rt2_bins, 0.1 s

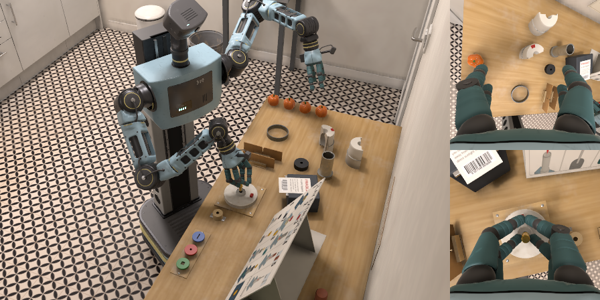R 472 -15 90, 46 16 -87, 33 -94 0, 0, tips 19 -7 130, 19 7 130, -19 14 131, -19 -12 131. L 333 455 254, 43 -1 -90, 62 -73 30, 112, tips 19 66 131, 19 -66 131, -19 -66 131, -19 66 131. Base. Camera 1392 -738 1291, -61 43 -67, 58 81 -1

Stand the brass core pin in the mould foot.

0 128 128 125 128 128 128 255 128 128 128 128 128 128 128 128 128 128 128 128 128 128 128 128 128 128 0 128 128 128 128 128 128 128 128 128 128 128 128 128 128 128
